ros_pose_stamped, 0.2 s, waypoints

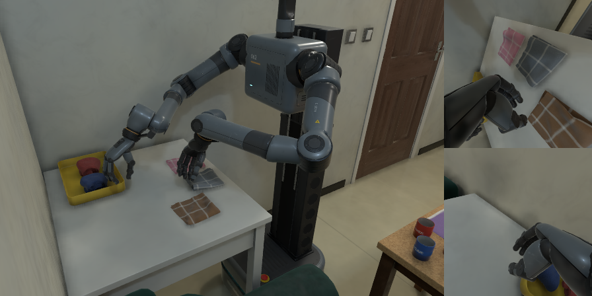R 678 -51 886, 0 11 -99, 100 5 1, 26, tips 17 25 123, 25 68 125, 6 68 125, -14 68 121. L 464 45 875, 46 32 -83, 1 93 36, 26, tips 17 -26 123, 25 -68 125, 6 -68 125, -14 -68 121. Base. Camera 861 925 1477, -46 -76 -46, -86 51 0
right_pose: {position: {x: 0.6777, y: -0.0508, z: 0.8859}, orientation: {x: -0.688, y: -0.723, z: -0.039, w: 0.037}}
right_gripper: {position: 0.0263}
right_thumb: {thumb_x: 0.0172, thumb_y: 0.0254, thumb_z: 0.1234}
right_index: {index_x: 0.0254, index_y: 0.0682, index_z: 0.1249}
right_middle: {middle_x: 0.0056, middle_y: 0.0682, middle_z: 0.1246}
right_ring: {ring_x: -0.0144, ring_y: 0.0679, ring_z: 0.1211}
left_pose: {position: {x: 0.4638, y: 0.0445, z: 0.8753}, orientation: {x: 0.048, y: 0.954, z: 0.179, w: 0.234}}
left_gripper: {position: 0.0256}
left_thumb: {thumb_x: 0.0167, thumb_y: -0.0257, thumb_z: 0.1235}
left_index: {index_x: 0.0254, index_y: -0.0678, index_z: 0.1249}
left_middle: {middle_x: 0.0056, middle_y: -0.0679, middle_z: 0.1251}
left_ring: {ring_x: -0.0145, ring_y: -0.0681, ring_z: 0.1206}
base: {forward: 0.0000, left: 0.0000, turn_left: 0.000}

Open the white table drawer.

right_pose: {position: {x: 0.6777, y: -0.0507, z: 0.8861}, orientation: {x: -0.688, y: -0.723, z: -0.039, w: 0.036}}
right_gripper: {position: 0.0264}
right_thumb: {thumb_x: 0.0167, thumb_y: 0.0249, thumb_z: 0.1243}
right_index: {index_x: 0.0257, index_y: 0.0681, index_z: 0.1249}
right_middle: {middle_x: 0.0056, middle_y: 0.0684, middle_z: 0.1247}
right_ring: {ring_x: -0.0150, ring_y: 0.0688, ring_z: 0.1211}
left_pose: {position: {x: 0.4620, y: 0.0441, z: 0.8848}, orientation: {x: 0.035, y: 0.966, z: 0.148, w: 0.209}}
left_thumb: {thumb_x: 0.0168, thumb_y: -0.0252, thumb_z: 0.1240}
left_index: {index_x: 0.0258, index_y: -0.0685, index_z: 0.1249}
left_ring: {ring_x: -0.0149, ring_y: -0.0681, ring_z: 0.1206}
